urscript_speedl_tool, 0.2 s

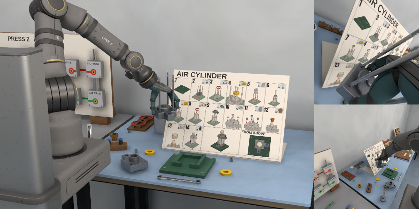R 12 453 1518, 3 100 2, 93 -4 36, 60, tips 12 3 105, 18 75 106, 3 76 105. Base. Camera 1414, -1 27 96, 100 2 0

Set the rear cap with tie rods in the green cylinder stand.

speedl(in_tool([-0.203, 0.079, 0.034, -0.02, -0.04, 1.15]), a=5)
rq_move(111)
set_thumb([0.000, 0.000, 0.000])
set_index([0.000, 0.000, 0.000])
set_middle([0.000, 0.000, 0.000])
set_base([0.000, 0.000, 0.00])
